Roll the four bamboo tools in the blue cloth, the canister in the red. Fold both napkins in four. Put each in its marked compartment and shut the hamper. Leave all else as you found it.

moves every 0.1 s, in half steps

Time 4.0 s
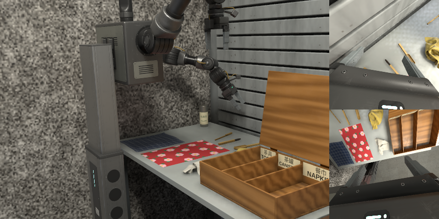C512 R553527655500600500548500412110e535448593 L603615767560579486464511407110e509542806

L530506439496476462500e457626471
L519494463496466467500e451620465
L504488489494456476500e448614457
L487488515492448488500e445606450
L468498536488442499500e444598444
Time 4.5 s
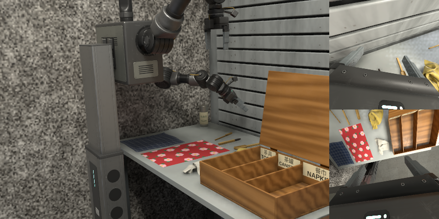C512 R553527655500600500548500412110e535448593 L605613763575566508501511401110e497572796

L444514551485440511500e442588443
L423534558481442522500e442576443
L405548558478448529500e443564446
L395558549475454533500e445554450
L392560537475460533500e450546457
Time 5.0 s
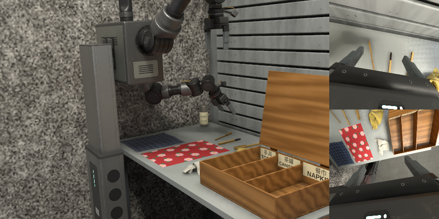C512 R553527655500600500548500412110e535448594 L582624776549584523545498411110e482591782

L395558525475466533500e456538460
L404552516476472530500e461530467
L418542508479476527500e469522474
L435532503483482521500e478514481
L456520500489490514500
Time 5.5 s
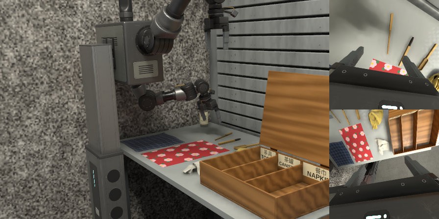C512 R553527655500600500548500412110e535448593 L561636779525596513563494423110e472599773

L478510499494496507500
hold
L500500500500498500500
hold
hold
hold
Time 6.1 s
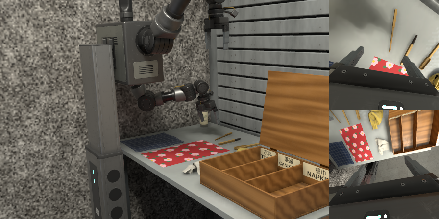C512 R553527655500600500548500412110e535448593 L559637779523597512564494424110e471599772

R502502499502500499500
R507506497506502499500
R515512493512504501500e503526472
R523518492516506502500e503536462
R528524490521506502500e505550452
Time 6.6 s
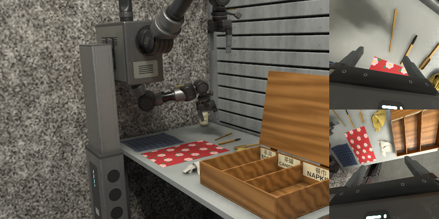C512 R557530654499600509545508411110e536453588 L559637779523597512564494424110e471599772

R535532489525506502500e506564445
R536542488528508503500e509580441
R538554492529510502500e510594439
R537564494529508502500e512606442
R538576501530508504500e516620447
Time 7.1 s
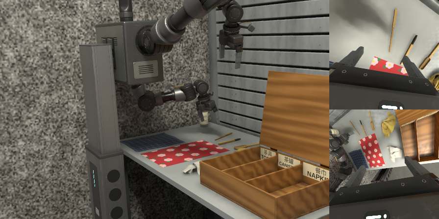C512 R566543652498594534538533414110e538475573 L559637779523597512564494424110e471599772

R533586510530506504500e518630457
R525596522530506504500e517636469
R517602534528504505500
R508608547525500506500 L498500501
R498608560522496505500e528638514
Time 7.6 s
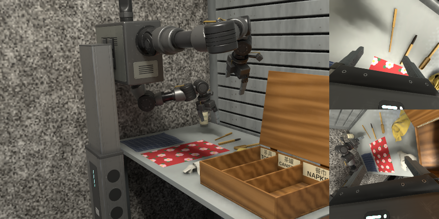C512 R571569660493582557534556424110e544511566 L559636779523597512564494424110e471599772

R487608574519494504500e525632526
R478600584517492503500e525624537
R467592587515490504500e526614548
R461580585512488503500e524600553
R458568582510486502500e521590556
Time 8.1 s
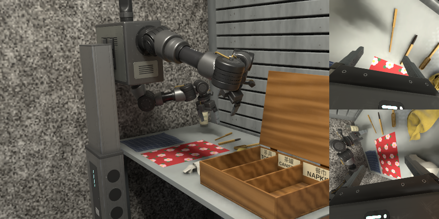C512 R564594681484573567538567436110e550543577 L559637779523597512564495424110e471599772

R457558576506486499500e520572555
R460546568506488499500e516560550
R464536558504490500500e513548544
R470526542502492499500e508536533
R479516527502494499500e506522524
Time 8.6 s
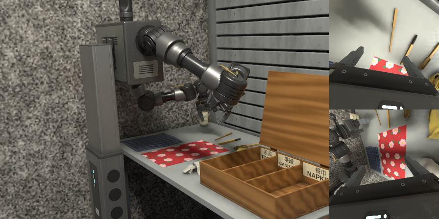C512 R555604696478570568544569443110e554558590 L559637779523597512564494424110e471599772

R488508512502496499500
R497502503
hold
hold
R501498502
R508498512502502495500
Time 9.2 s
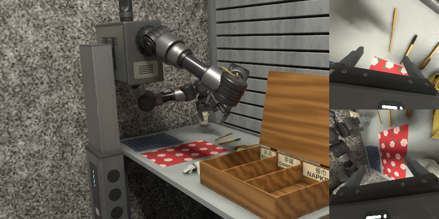C512 R554605697477570568545570444110e555560591 L559637779523597512564494424110e471599772

R522498530508502488500
R540496550514504476500
R560494570518508468500e493546538
R576490582519514459500e489560549
R592486588518520452500e485568559
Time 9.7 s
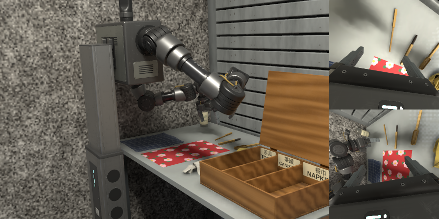C512 R568603713500563578559563449110e554569599 L559637779523597512564495424110e471599772

R604484585515526450500e479572571
R610486576507532451500e470578581
R610494560498540455500e462580591
R603508539487544462500e452578598
R587526518475544474500e443576602
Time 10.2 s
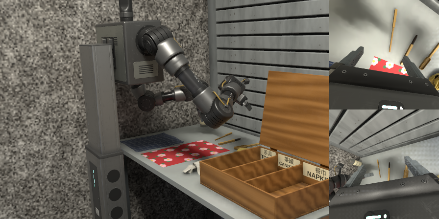C512 R593602729542554573562541433110e546587620 L559637779523597512564495424110e471599772

R565546499466542487500e436568607
R536566486457538502500e430560608
R501580478453530517500e429548606
R470586476454522529500e430536599
R445584479455512537500e437526589
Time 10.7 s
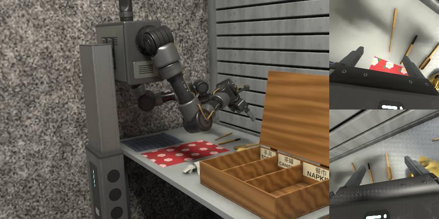C512 R598621725552580532538511408110e529601647 L559637779523597512564494424110e471599772

R425578483460504542500e443516578
R419564490468498541500
R421552494475496537500
R431538498482494532500
R452522500488496523500
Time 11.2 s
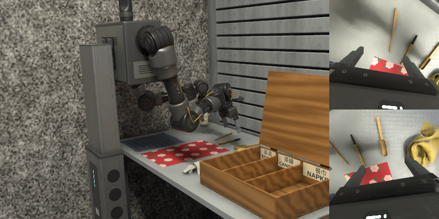C512 R581634723524596512539502408110e516604664 L559637779523597512564494424110e471599772

R472510501493498514500
hold
hold
hold
R507508501501500497460 L506508499499498503460
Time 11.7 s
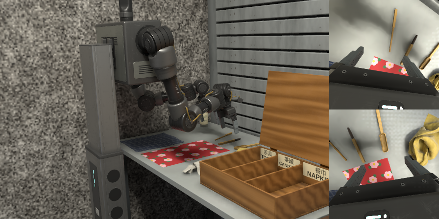C512 R577635724518598510540502408110e514604667 L559637779523597512564495424110e471599772

R512518503503500492460 L513516499498498505460
R521530504504500489460 L522526499499496507460
R527536506505500487460 L527532497499494507460
R530538508504502485468 L531536497497494508460
R530538508504502485500 L531536497497494508462
